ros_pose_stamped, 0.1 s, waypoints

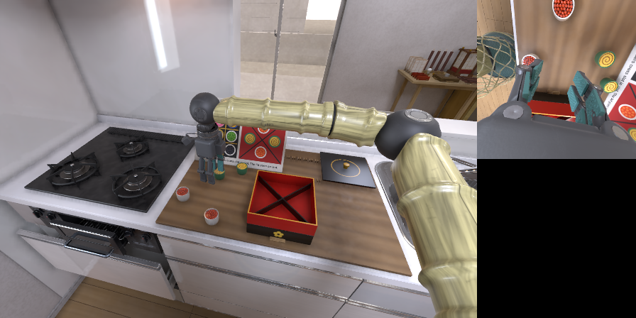R 667 168 171, -1 -1 -100, 97 -26 -1, 58. Base. Camera 136 11 652, 78 10 -61, 13 -99 0
pose: {position: {x: 0.6666, y: 0.1682, z: 0.1708}, orientation: {x: 0.793, y: 0.610, z: -0.005, w: 0.001}}
gripper: {position: 0.0582}
base: {forward: 0.0000, left: 0.0000, turn_left: 0.000}

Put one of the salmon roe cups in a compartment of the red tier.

pose: {position: {x: 0.6738, y: 0.2699, z: 0.1408}, orientation: {x: 0.705, y: 0.710, z: 0.000, w: 0.002}}
